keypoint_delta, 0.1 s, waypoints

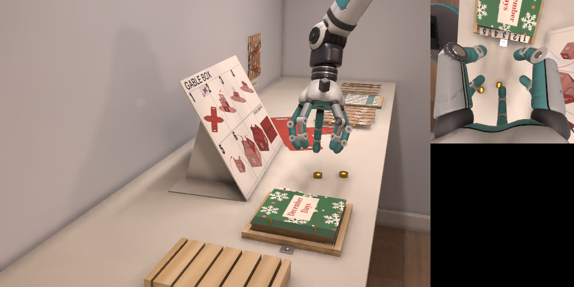R 229 338 966, -13 91 -40, -42 31 85, 82, tips 0 -55 147, 44 -15 147, 27 37 147, -27 37 147, -44 -14 147. Camera 1244, -1 32 95, 100 2 0

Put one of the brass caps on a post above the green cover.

R497497503521525546514496501t500510500i489504500m493490500r507490500l511504500
